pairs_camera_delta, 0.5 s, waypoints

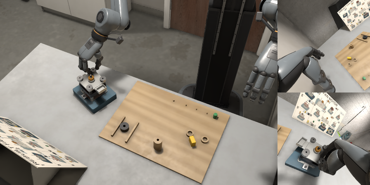R -188 -97 1282, 3 63 77, -83 45 -33, 17, tips 17 28 123, 25 62 124, 6 61 123, -13 40 60. L 358 -29 946, 3 64 77, 55 -65 52, 96, tips 17 13 122, 29 -106 123, 6 -107 125, -18 -107 121. Base. Camera 1038, -3 -64 -77

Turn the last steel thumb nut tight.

R: position x=+0 y=+0 z=+1 rotation rx=+2.1 ry=+34.6 rz=+42.0 grip=-15 thumb thumb_x=+2 thumb_y=+22 thumb_z=-8 index index_x=-1 index_y=-11 index_z=-4 middle middle_x=+0 middle_y=-8 middle_z=-4 ring ring_x=+0 ring_y=+1 ring_z=-3 | L: position x=-1 y=+0 z=+0
